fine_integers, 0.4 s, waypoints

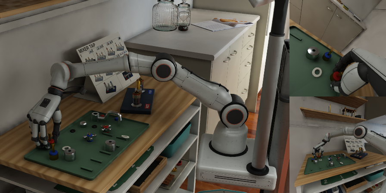R 780 277 27, 0 0 -100, 31 95 0, 31, tips 21 37 177, 34 88 179, 9 91 178, -14 57 94, -30 55 85. Base. Camera 106 1601 857, 19 -90 -40, -98 -21 1
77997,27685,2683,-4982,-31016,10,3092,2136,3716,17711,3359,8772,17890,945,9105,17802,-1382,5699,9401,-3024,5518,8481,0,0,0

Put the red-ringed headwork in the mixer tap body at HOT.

78022,27616,3104,-4982,-31015,16,1334,2194,4805,17563,3285,8467,17746,847,8640,17722,-1379,5703,8755,-2930,5678,7876,-3,5,-1
